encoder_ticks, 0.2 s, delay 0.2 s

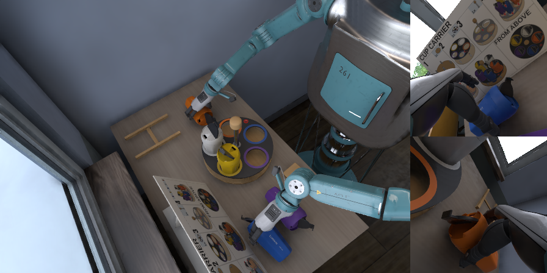R joints 11 43 -18 98 14 -63 22, 470 -418 45, -1 -30 -95, 100 -4 0, 83, tips 15 -5 125, 21 96 126, 4 91 125. L joints 78 28 -99 85 39 -64 80, 567 143 108, -1 4 -100, -99 -11 0, 96, tips 15 12 123, 22 -104 125, 4 -106 125. Torso joints 420. Base. Camera 768 298 1015, -21 -51 -83, -83 54 -12
2171,2540,1845,3169,2206,1332,2299,83,15,-5,125,21,96,126,4,91,125,2931,2363,923,3019,2486,1314,2963,96,15,12,123,22,-104,125,4,-106,125,420,0,0,2048

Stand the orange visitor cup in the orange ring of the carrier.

2171,2544,1847,3177,2211,1324,2299,60,16,33,125,20,71,126,4,82,124,2931,2364,923,3019,2486,1314,2963,96,15,12,123,22,-106,125,5,-107,125,420,0,0,2048
